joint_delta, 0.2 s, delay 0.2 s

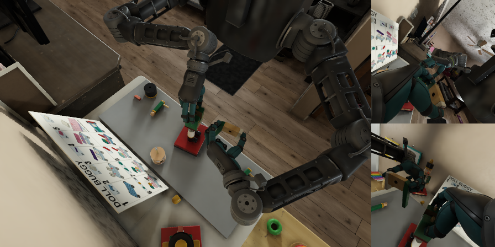R joints 77 20 -76 126 38 -91 84, 415 93 212, 12 22 -97, 95 26 18, 53, tips 15 14 124, 24 83 125, 6 82 125, -10 43 56. L joints 75 57 -81 83 162 -98 -15, 411 221 246, -93 -29 -21, -29 96 -1, 65, tips 14 -5 124, 24 -84 125, 6 -86 126, -10 -43 56. Torso joints 304. Base. Camera 716 308 817, -36 -31 -88, -67 74 2

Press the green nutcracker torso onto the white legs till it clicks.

R493503494501492506500485t504540488i498478496m499479495r500500500 L500500500500500500500485t502471497i499515499m499513498r500500500
